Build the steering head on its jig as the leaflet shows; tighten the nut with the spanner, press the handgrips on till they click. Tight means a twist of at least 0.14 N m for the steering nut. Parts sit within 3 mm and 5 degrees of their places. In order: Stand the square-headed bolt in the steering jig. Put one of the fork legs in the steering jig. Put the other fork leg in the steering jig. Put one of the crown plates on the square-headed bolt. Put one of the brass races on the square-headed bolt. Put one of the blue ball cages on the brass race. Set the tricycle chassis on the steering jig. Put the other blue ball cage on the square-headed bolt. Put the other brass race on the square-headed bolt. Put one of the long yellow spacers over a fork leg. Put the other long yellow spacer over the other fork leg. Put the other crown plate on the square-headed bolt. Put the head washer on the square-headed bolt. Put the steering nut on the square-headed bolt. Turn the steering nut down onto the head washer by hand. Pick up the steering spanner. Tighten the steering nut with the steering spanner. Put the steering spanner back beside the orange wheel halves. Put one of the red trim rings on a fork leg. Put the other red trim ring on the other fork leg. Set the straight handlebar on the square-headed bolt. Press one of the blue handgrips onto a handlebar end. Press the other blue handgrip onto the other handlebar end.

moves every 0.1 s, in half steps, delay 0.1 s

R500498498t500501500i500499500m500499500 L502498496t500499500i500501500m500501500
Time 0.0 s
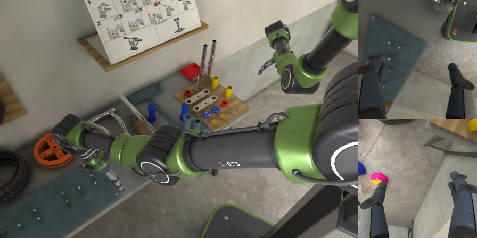C550 R626706494500600500412500547126t500425646i512574647m488574647e609643416 L442706352500600500588500453126t500575645i512426647m488426647e498619322

R492506498500504506500t500509500i500491500m500491500 L498504492500508500500t500491500i500509500m500509500
R476518499499512516500t500512500i500488500m500488500 L495512484502522500500t500488500i500512500m500512500
R462530500499522524500t500511500i500489500m500489500 L491518475502536502500t500489500i500511500m500511500
R450536499498528532500t500510499i500490499m500490499 L492520469502544502500t500489500i500511500m500511500
R442534499500532536500t500511500i500489500m500489500 L492518465500548502500t500489500i500511500m500511500
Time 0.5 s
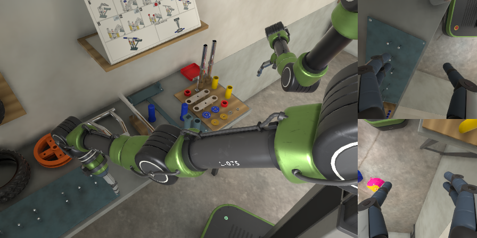C550 R621709494491600500416493553106t500438646i512561647m488561647e609642417 L440708350500600501582501442107t500563646i512439647m488439647e497618322

R438532494500534538500t500511500i500489500m500489500 L494512464500548502500t500489500i500511500m500511500
R436528492500534540500t500512500i500488500m500488500 L498506460500550502500t500489500i500511500m500511500
R434524490500534540500t500511500i500489500m500489500 L503502456500550502500t500489500i500511500m500511500
R435518488500534540500t500511500i500489500m500489500 L507498452500550502500t500489500i500511500m500511500
R435514486500534540500t500511500i500488500m500488500 L509492450500548502500t500489500i500511500m500511500
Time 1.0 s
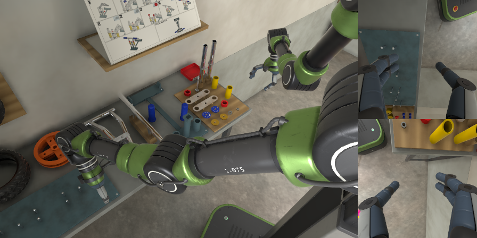C550 R608716494466594504435473571072t500455646i512544647m488544647e610642419 L439710343499600501557502418073t500546646i512455647m488455647e501623320

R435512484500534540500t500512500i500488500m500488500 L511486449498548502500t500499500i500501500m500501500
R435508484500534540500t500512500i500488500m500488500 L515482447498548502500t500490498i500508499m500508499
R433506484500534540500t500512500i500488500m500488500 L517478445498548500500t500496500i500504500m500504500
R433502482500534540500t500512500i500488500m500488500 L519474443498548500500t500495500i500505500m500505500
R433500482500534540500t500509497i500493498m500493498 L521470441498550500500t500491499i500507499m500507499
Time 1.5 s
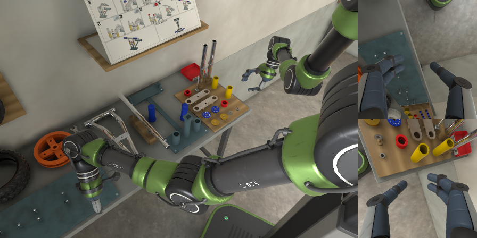C550 R593718491444581515463459584037t500472646i512527647m488527647e611643415 L442707333499600501526502404053t500535645i512465647m488465647e513633312

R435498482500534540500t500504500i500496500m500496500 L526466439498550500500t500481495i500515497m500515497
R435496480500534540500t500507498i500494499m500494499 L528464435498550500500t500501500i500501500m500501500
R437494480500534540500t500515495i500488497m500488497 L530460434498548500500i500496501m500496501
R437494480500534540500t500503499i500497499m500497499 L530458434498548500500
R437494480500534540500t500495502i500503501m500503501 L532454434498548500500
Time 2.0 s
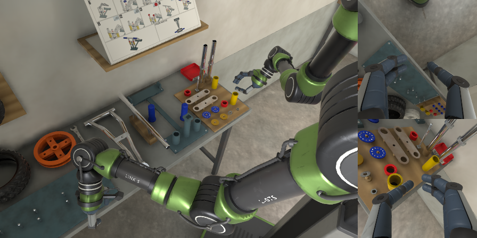C550 R579717488429564530496454589010t500487642i512515645m488515645e610645407 L447700320499600501491501400045t500531645i512470646m488470646e527641304

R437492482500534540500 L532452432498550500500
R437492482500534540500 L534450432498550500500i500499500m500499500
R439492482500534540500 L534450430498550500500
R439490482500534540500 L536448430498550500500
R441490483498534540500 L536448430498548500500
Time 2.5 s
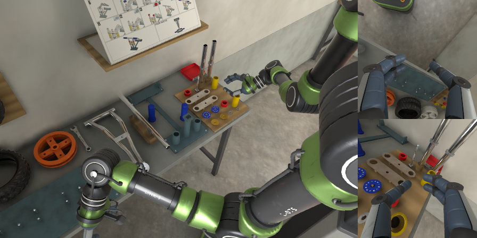C550 R566715486424544548530458586023t500479645i512520646m488520646e609646397 L453690307500600500458500409049t500534645i512467647m488467647e541645297

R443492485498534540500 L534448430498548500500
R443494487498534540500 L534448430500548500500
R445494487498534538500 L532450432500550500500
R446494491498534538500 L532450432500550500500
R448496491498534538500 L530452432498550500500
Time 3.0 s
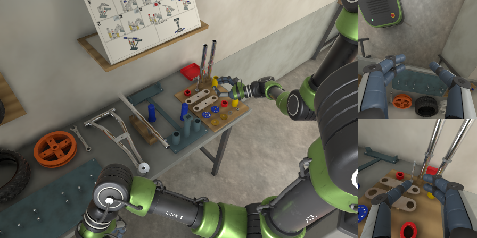C550 R554713484428524565559472575023t500479645i512520646m488520646e608647390 L459680293500600500429500429049t500534645i512467647m488467647e553647292

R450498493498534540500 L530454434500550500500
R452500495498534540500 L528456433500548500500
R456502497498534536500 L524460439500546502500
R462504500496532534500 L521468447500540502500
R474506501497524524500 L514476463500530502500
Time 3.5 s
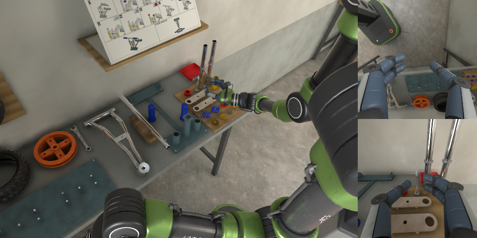C550 R544713483442508581581492559023t500479645i512520646m488520646e608647389 L465671280500600500410501457049t500534645i512467647m488467647e560647291

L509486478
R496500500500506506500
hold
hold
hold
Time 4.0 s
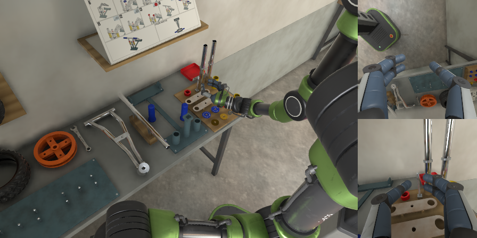C550 R541713484448504586586500552023t500479645i512520646m488520646e607647392 L466669276500600500406500466049t500534645i512467647m488467647e561647292

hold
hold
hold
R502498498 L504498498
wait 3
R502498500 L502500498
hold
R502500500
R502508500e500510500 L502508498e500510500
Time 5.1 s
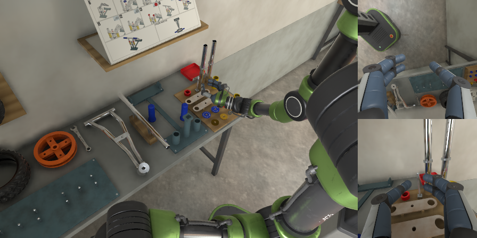C550 R541713484448504586586500552023t500479645i512520646m488520646e607647392 L466669276500600500406500466049t500534645i512467647m488467647e562647292

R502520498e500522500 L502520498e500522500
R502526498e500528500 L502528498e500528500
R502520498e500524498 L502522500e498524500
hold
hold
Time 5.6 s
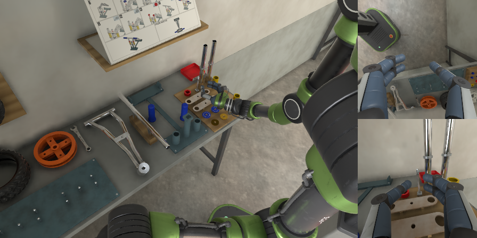C550 R541717484448504586586500552023t500479645i512520646m488520646e607650392 L466672276500600500406500466049t500534645i512467647m488467647e562650292

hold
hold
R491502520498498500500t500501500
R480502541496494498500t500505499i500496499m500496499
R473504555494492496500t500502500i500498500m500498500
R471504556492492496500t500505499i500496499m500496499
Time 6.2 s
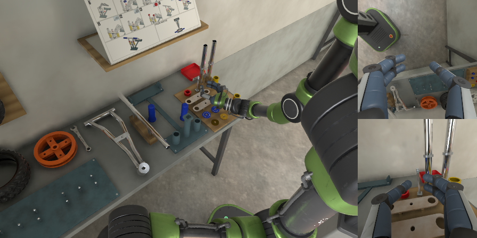C550 R540717486447505585585500553021t500481645i512519646m488519646e606651395 L466673276500600500406500466049t500534645i512467647m488467647e562651292

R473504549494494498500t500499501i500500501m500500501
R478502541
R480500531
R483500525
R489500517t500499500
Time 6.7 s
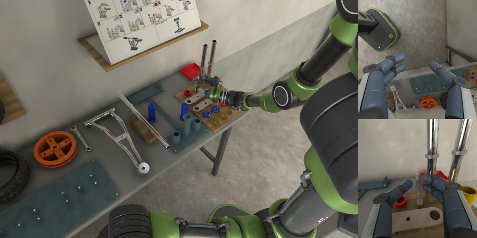C550 R534718496444508583583500556019t500482646i512518647m488518647e601649407 L466673276500600500406500466049t500534645i512467647m488467647e562651292

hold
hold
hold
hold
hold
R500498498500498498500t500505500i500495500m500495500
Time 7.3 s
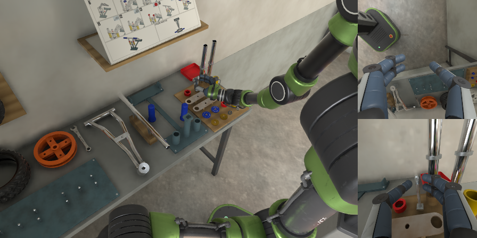C550 R533719498444508583583500556020t500481646i512518647m488518647e600648410 L466673276500600500406500466049t500534645i512467647m488467647e562651292

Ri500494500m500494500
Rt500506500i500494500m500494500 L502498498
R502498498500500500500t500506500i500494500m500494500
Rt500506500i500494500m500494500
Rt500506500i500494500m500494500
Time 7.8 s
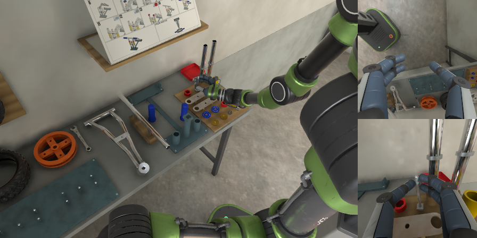C550 R533719498444509582583500557006t500488646i512511647m488511647e600648410 L466673276500600500406500466049t500534645i512467647m488467647e562651292

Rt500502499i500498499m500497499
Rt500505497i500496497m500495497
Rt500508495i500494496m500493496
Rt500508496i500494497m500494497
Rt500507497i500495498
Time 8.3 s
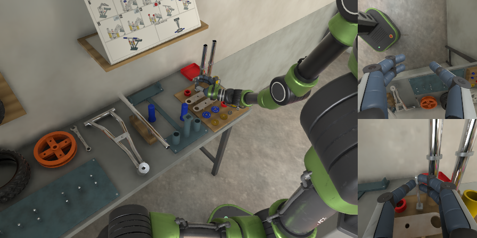C550 R533719498444509582583500556003t500489645i512509646m488510647e600648410 L466673276500600500406500466049t500534645i512467647m488467647e562651292

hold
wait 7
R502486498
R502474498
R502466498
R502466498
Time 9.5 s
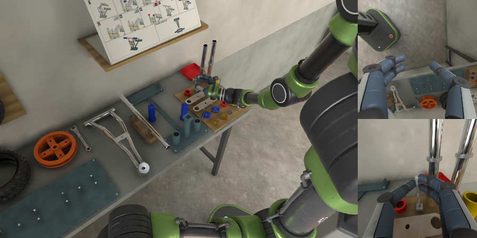C550 R533717498444509582582500557003t500489645i512509647m488510647e601649408 L466673276500600500406500466049t500534645i512467647m488467647e562651292

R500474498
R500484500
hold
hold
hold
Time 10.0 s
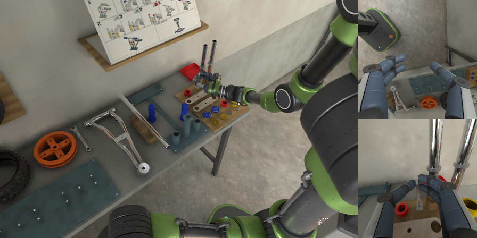C550 R533713498444509582583500556003t500489645i512509647m488510647e603650403 L466673276500600500406500466049t500534645i512467647m488467647e562651292

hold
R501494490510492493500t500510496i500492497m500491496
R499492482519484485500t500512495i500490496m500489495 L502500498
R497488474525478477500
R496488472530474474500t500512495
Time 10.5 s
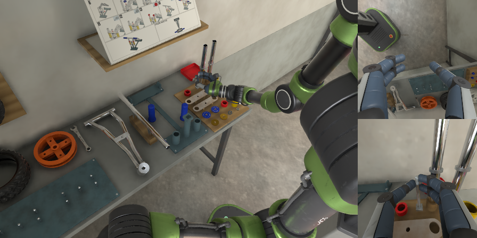C550 R532712496440507580579492560002t500490645i512509646m488509647e603650402 L466673276500600500406500466049t500534645i512467647m488467647e562651292

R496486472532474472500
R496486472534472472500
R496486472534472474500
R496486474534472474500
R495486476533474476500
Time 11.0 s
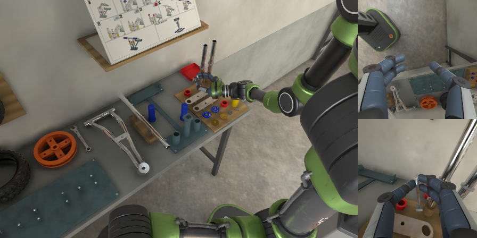C550 R531709491427503568563464569002t500490645i512509646m488509647e605650399 L466673276500600500406500466049t500534645i512467647m488467647e562651292

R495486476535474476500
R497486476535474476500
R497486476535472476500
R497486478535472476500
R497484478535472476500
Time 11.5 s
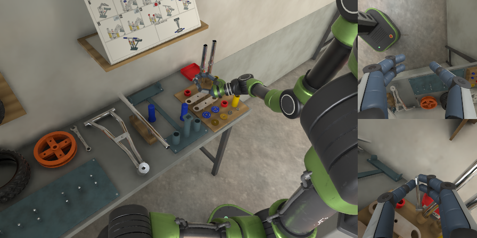C550 R529707485416502554541438566002t500490645i512509646m488509646e606650397 L466673276500600500406500466049t500534645i512467647m488467647e562651292

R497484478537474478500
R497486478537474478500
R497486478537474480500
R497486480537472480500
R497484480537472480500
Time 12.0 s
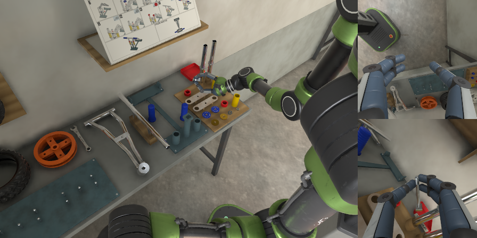C550 R528704481407504538518417553002t500490645i512509646m488509646e606651395 L466673276500600500406500466049t500534645i512467647m488467647e562651292

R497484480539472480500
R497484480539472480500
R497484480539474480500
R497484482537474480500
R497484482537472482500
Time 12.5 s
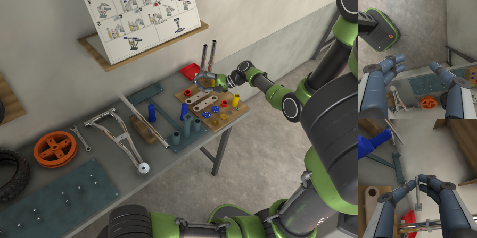C550 R527702476403509521497405530002t500490645i512509646m488509646e607651393 L466673276500600500406500466049t500534645i512467647m488467647e562651292

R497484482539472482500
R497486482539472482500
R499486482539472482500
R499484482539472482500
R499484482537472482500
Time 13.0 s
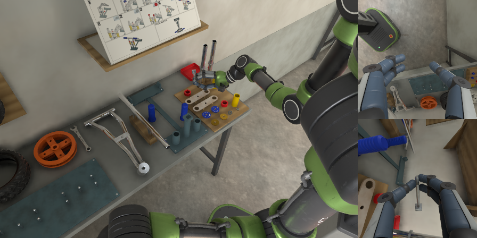C550 R526699473402519505481402502002t500490645i512509646m488509646e607651392 L466673276500600500406500466049t500534645i512467647m488467647e562651292

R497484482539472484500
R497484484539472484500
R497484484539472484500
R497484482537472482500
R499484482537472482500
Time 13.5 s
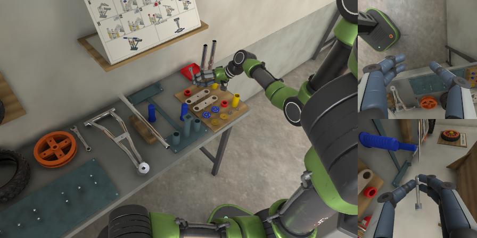C550 R526696469405531492472408471002t500490645i512509646m488509646e608651390 L466673276500600500406500466049t500534645i512467647m488467647e562651292

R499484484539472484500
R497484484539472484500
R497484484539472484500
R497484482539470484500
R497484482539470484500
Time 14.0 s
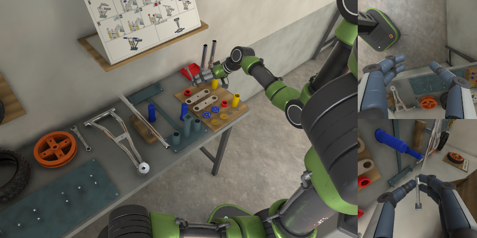C550 R525694465412546484471424442002t500490645i512509646m488509646e609651388 L466673276500600500406500466049t500534645i512467647m488467647e562651292

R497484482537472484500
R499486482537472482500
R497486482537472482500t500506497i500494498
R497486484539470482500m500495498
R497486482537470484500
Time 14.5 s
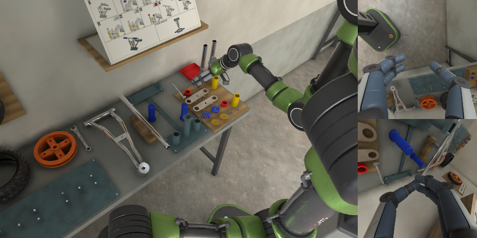C550 R524691462423561482477446419000t500496642i512504645m488504644e610651386 L466673276500600500406500466049t500534645i512467647m488467647e562651292

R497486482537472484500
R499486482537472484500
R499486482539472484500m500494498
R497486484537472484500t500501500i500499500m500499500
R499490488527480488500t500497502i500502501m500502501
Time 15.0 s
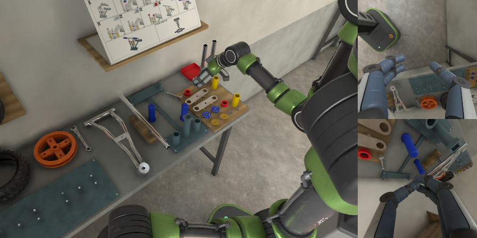C550 R524689458434574485490472405000t500496643i512503645m488503645e613651383 L466673276500600500406500466049t500534645i512467647m488467647e562651292

hold
Rt500499501m500501501
hold
Rt500504498i500496499m500496499
Rt500509496i500493497m500492497
Rt500509496i500493497
Rt500498502i500504502m500504502
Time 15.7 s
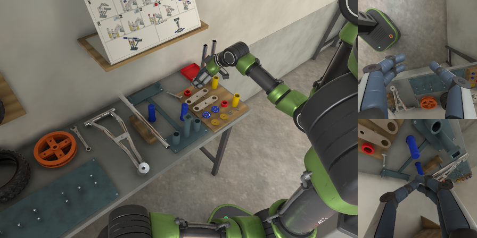C550 R524688457439578487496481402000t500496643i512503645m488503645e614650383 L466673276500600500406500466049t500534645i512467647m488467647e562651292

Rt500476508i500526507m500527507
Rt500444506i500549506m500549506
Rt500442503i500555502m500555502
Rt500458497
Rt500475494i500526495m500526495
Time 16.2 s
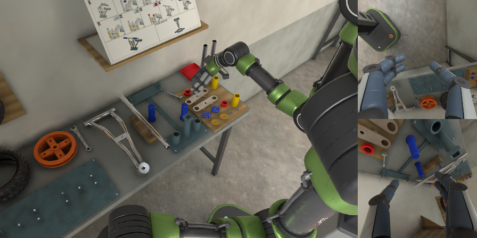C550 R524688457439578487496481402093t500443651i512552652m488553653e614650383 L466673276500600500406500466049t500534645i512467647m488467647e562651292

Rt500487495i500516495m500516495
hold
R500498496498502500500t500501499i500501498m500501498
R499494484488512505500t500511500i500491499m500490499
R496490468473526512500i500489499
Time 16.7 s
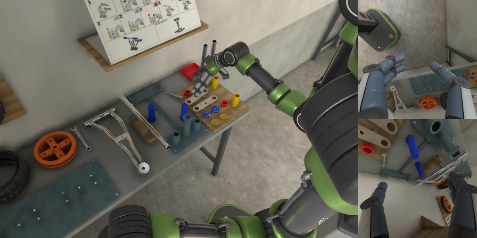C550 R524688457438578487495480402126t500428646i512570647m488571647e614650383 L466673276500600500406500466049t500534645i512467647m488467647e562651292

R493486454461540518500t500510499i500490499m500490499
R489486445453548519500t500510499i500489499m500490499
R487486441449552519500t500510500i500488500m500489500
R487488441449554517500t500511500i500487500m500488500
R487490441449556515500t500512500i500487496m500488498
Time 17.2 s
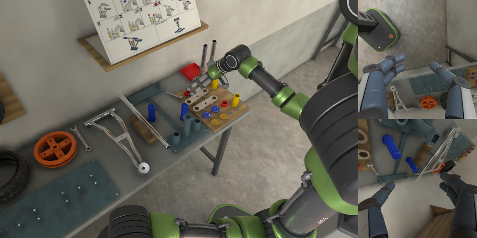C550 R521686447426566487472452417090t500445646i512552646m488553647e617650379 L466673276500600500406500466049t500534645i512467647m488467647e562651292

R487494441449558513500t500511496i500488492m500488494
R487496441449560513500t500511491i500486485m500487488
R487498441449560511500t500513484i500488488m500488486
R487498441451562509500t500512487i500489492m500489490
R485498443452562507500t500511492i500490497m500490495
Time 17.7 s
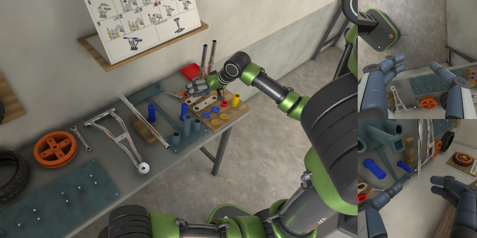C550 R518684436417555499451425456049t500464634i512530632m488532633e623649377 L466673276500600500406500466049t500534645i512467647m488467647e562651292

R485502443452562503500t500510497i500489499m500491498
R485502445452562501500t500512500i500495500m500494500
R485504443454562499500t500505500i500495500m500495500
R483504443454564499500t500505500m500495500
R483506443454564497500t500502499m500498499
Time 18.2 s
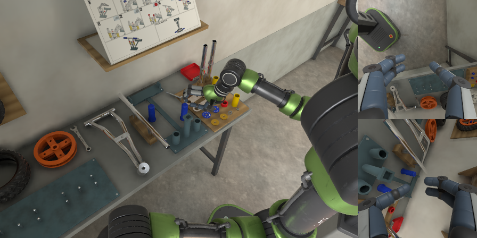C550 R514685425419556517444418507025t500478630i512520631m488522631e627648380 L466673276500600500406500466049t500534645i512467647m488467647e562651292

R483506443454564493500t500502500m500497500
R483508443454564491500t500503498i500498499m500498499
R483508443455564489500t500501500i500499500m500499500
R481510443457564487500
R481510445457564483500
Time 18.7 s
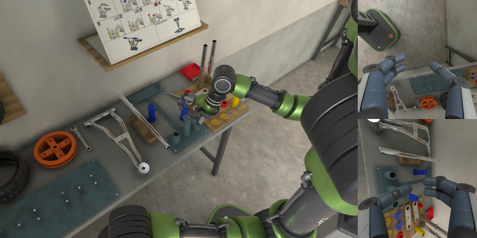C550 R510687413434568532455430555019t500481629i512517630m488518630e623650385 L466673276500600500406500466049t500534645i512467647m488467647e562651292

R481510443457564482500
R481510443457562480500
R481512443457562478500
R479512443457562476500
R479514441457562474500i500501500
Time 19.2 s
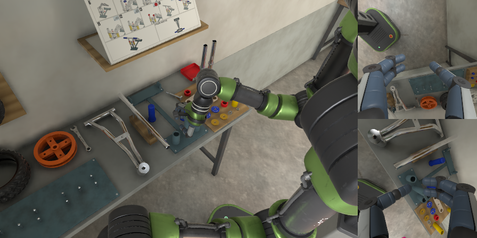C550 R506690402460585534480456588020t500481629i512518630m488518630e611651389 L466673276500600500406500466049t500534645i512467647m488467647e562651292

R477514439458560472500
R477514439458558470500
R477514439460558468500
R479514443464550470500
R483512451469542474500
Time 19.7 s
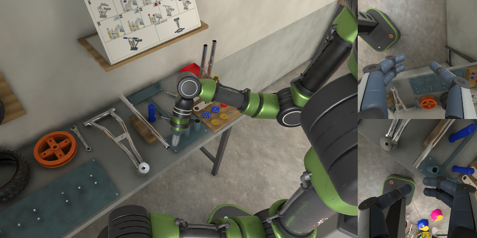C550 R502693389490598518514484598020t500481629i512518630m488518630e596650390 L466673276500600500406500466049t500534645i512467647m488467647e562651292

R490506469479528483500
R497502484
hold
hold
hold
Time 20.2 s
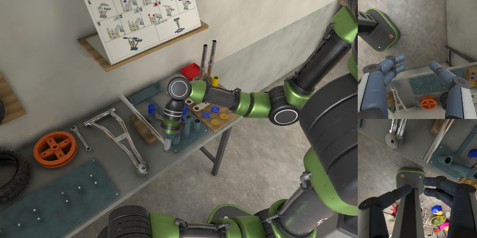C550 R500695384502600507528493596020t500481629i512518630m488518630e590649390 L466673276500600500406500466049t500534645i512467647m488467647e562651292

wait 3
R502500502
hold
R504500502
hold
hold
B502497496
B507487485
B513474471
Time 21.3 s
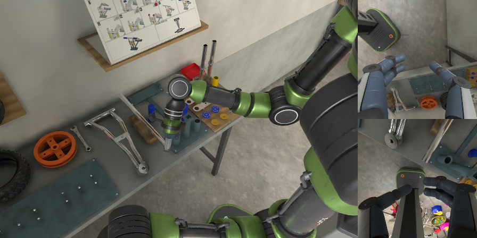C550 R501695385502600507528493596020t500481629i512518630m488518630e590649391 L466673277500600500406500466049t500534645i512467647m488467647e562651293

B518462457
B522453447
R503502512 B525448442
B525448442
B522452446
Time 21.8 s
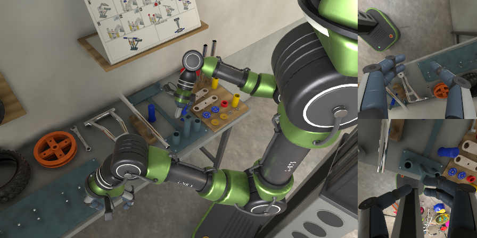C550 R513695425503600506544493590020t500481629i512518630m488518630e602649415 L461673324500600500402500482049t500534645i512467647m488467647e558651323

B518461455
B513473468
B507486483
hold
hold
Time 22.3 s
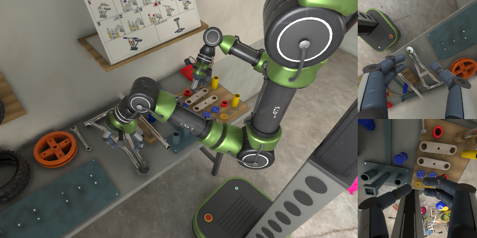C550 R530695457504600505556494582020t500481629i512518630m488518630e616649434 L464672365500600500400500497049t500534645i512467647m488467647e559651349

hold
hold
hold
hold
hold
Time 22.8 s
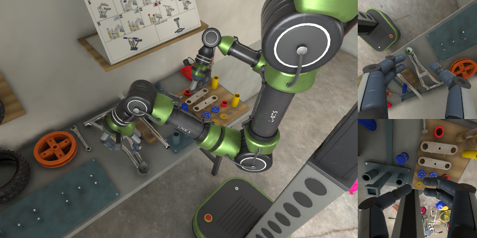C550 R528695456504600506556493582020t500481629i512518630m488518630e615649434 L462673363500600500400500497049t500534645i512467647m488467647e558651349

hold
hold
hold
hold
hold
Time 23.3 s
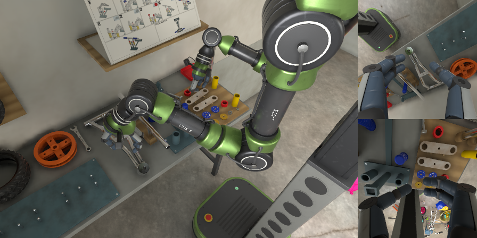C550 R529695456504600506556493582020t500481629i512518630m488518630e615649434 L462673364500600500400500497049t500534645i512467647m488467647e558651349

hold
R504504500 L504502500
R502516498e500518500 L502516498e500518500
R502534498e500536500 L502534498e500536500
R502552498e500550500 L502552498e500550500
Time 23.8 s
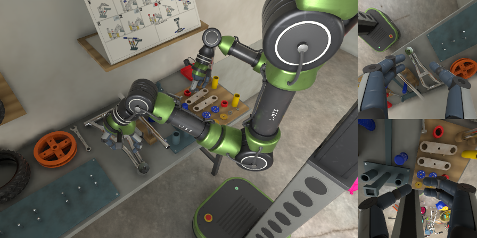C550 R529696456504600506556493582020t500481629i512518630m488518630e615649434 L462674364500600500400500497049t500534645i512467647m488467647e559651349

R502562500e500554500 L502562500e502554500
R502562500e500554500 L502562500e502554500
R502558500e500554500 L502558500e502554500
R502554500e500554500 L502554500e500554500
R502552500e500554500 L502552498e500554500
